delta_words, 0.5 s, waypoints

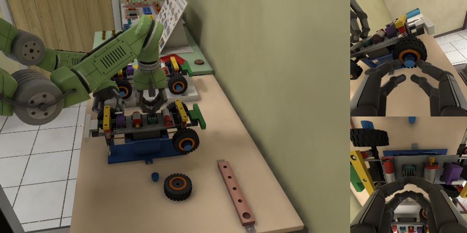R -75 506 761, -1 99 16, -99 2 -17, 0, tips 18 -3 144, 18 5 145, -18 5 145, -18 -4 145. L -222 592 835, 32 38 -87, -91 37 -17, 27, tips 19 22 147, 18 -21 146, -18 -13 144, -18 12 144. Base. Camera 670, 0 58 81, 100 0 0

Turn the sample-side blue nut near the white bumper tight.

R left 2 down 9 near 1 tipleft 1t500528480i500459468m500459468r500541468 L left 9 down 1 near 1 tipnear 9 ccw 7 tipleft 32 close 10t500494500i500508501m500498503r500503502 B500500500
